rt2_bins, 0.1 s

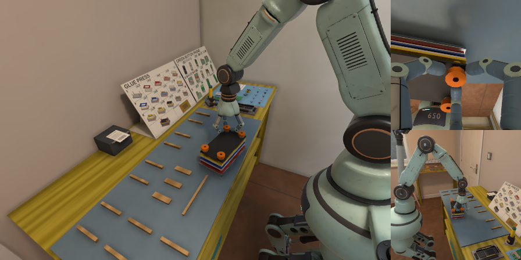R 393 -109 92, 0 0 -100, -47 -88 0, 34, tips 0 -25 132, 22 12 132, -21 13 132. Base. Camera 160 536 575, 43 -70 -58, -87 -49 -5

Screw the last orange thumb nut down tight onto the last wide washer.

0 128 128 128 128 128 170 192 128 128 128 128 128 128 128 128 128 128 128 128
